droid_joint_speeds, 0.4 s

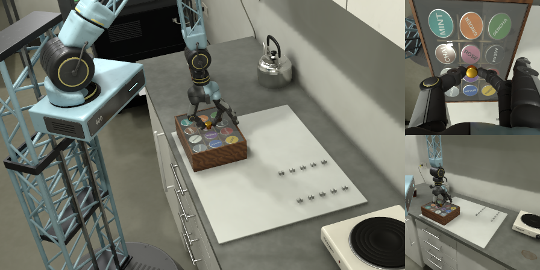R joints -52 42 0 135 17 0 -3, 331 353 115, 3 4 -100, 78 62 5, 21, tips 0 -25 175, 30 102 174, 0 19 177, -30 95 176. Torso joints 716. Base. Camera 1079 -1110 1204, -39 72 -57, 91 41 -10

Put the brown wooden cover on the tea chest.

[-0.03, 0.02, -0.03, -0.01, 0.01, 0.02, 0.01, 0.96, 0.000, 0.000, 0.000, 0.000, 0.000, 0.000, 0.000, 0.000, 0.000, 0.000, 0.000, 0.000, 0.000, 0.000, 0.000, 0.000]
